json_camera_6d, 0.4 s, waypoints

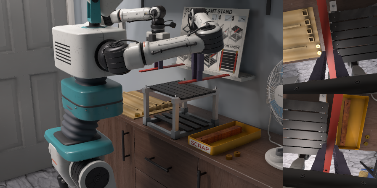R 237 -70 1592, 1 96 27, 51 23 -83, 21. L 83 -136 1827, 2 96 27, 57 21 -79, 21. Base. Camera 642, -2 -96 -27
{"right": {"position": [0.237, -0.070, 1.592], "rotation": [0.858, -0.151, 0.492, 0.514, 0.226, -0.827], "gripper": 0.021}, "left": {"position": [0.083, -0.136, 1.827], "rotation": [0.822, -0.173, 0.543, 0.569, 0.211, -0.795], "gripper": 0.021}, "base": [0.000, 0.000, 0.000]}

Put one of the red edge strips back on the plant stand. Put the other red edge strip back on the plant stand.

{"right": {"position": [0.235, -0.073, 1.596], "rotation": [0.828, -0.167, 0.536, 0.561, 0.216, -0.799], "gripper": 0.000}, "left": {"position": [0.083, -0.136, 1.827], "rotation": [0.822, -0.173, 0.543, 0.569, 0.210, -0.795], "gripper": 0.000}, "base": [0.000, 0.000, 0.000]}
